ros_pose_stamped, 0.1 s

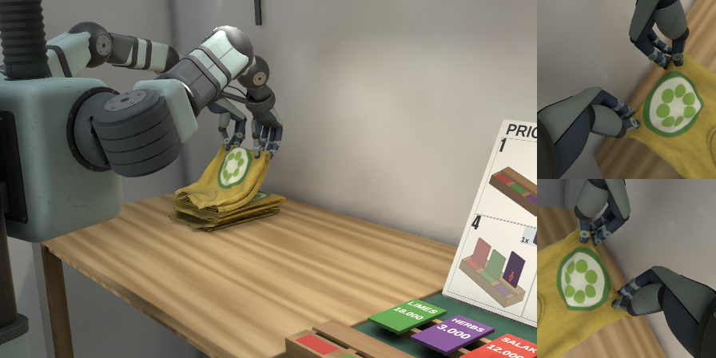R 642 33 147, -17 11 -98, 98 11 -16, 3, tips 14 28 106, 18 44 106, 4 43 107, -11 40 103. L 672 145 148, -19 -2 -98, -85 50 16, 1, tips 14 -30 104, 18 -44 106, 4 -43 106, -11 -39 102. Base. Camera -589 -969 465, 76 61 -23, 61 -79 -5
right_pose: {position: {x: 0.6421, y: 0.0331, z: 0.1467}, orientation: {x: -0.668, y: -0.737, z: 0.018, w: 0.101}}
right_gripper: {position: 0.0028}
right_thumb: {thumb_x: 0.0140, thumb_y: 0.0283, thumb_z: 0.1056}
right_index: {index_x: 0.0181, index_y: 0.0444, index_z: 0.1061}
right_middle: {middle_x: 0.0037, middle_y: 0.0429, middle_z: 0.1066}
right_ring: {ring_x: -0.0108, ring_y: 0.0398, ring_z: 0.1032}
left_pose: {position: {x: 0.6725, y: 0.1450, z: 0.1480}, orientation: {x: 0.501, y: -0.860, z: -0.040, w: 0.090}}
left_gripper: {position: 0.0008}
left_thumb: {thumb_x: 0.0142, thumb_y: -0.0302, thumb_z: 0.1045}
left_index: {index_x: 0.0180, index_y: -0.0444, index_z: 0.1062}
left_middle: {middle_x: 0.0036, middle_y: -0.0429, middle_z: 0.1062}
left_ring: {ring_x: -0.0109, ring_y: -0.0389, ring_z: 0.1023}
base: {forward: 0.0000, left: 0.0000, turn_left: 0.000}

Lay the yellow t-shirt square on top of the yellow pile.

right_pose: {position: {x: 0.6477, y: 0.0313, z: 0.1371}, orientation: {x: -0.669, y: -0.737, z: 0.017, w: 0.097}}
right_gripper: {position: 0.0002}
right_thumb: {thumb_x: 0.0190, thumb_y: 0.0701, thumb_z: 0.0808}
right_index: {index_x: 0.0151, index_y: 0.0200, index_z: 0.0923}
right_middle: {middle_x: 0.0045, middle_y: 0.0288, middle_z: 0.0977}
right_ring: {ring_x: -0.0100, ring_y: 0.0377, ring_z: 0.1018}
left_pose: {position: {x: 0.6773, y: 0.1445, z: 0.1392}, orientation: {x: 0.501, y: -0.861, z: -0.035, w: 0.087}}
left_gripper: {position: 0.0000}
left_thumb: {thumb_x: 0.0179, thumb_y: -0.0681, thumb_z: 0.0815}
left_index: {index_x: 0.0151, index_y: -0.0185, index_z: 0.0922}
left_middle: {middle_x: 0.0047, middle_y: -0.0295, middle_z: 0.0986}
left_ring: {ring_x: -0.0105, ring_y: -0.0389, ring_z: 0.1026}
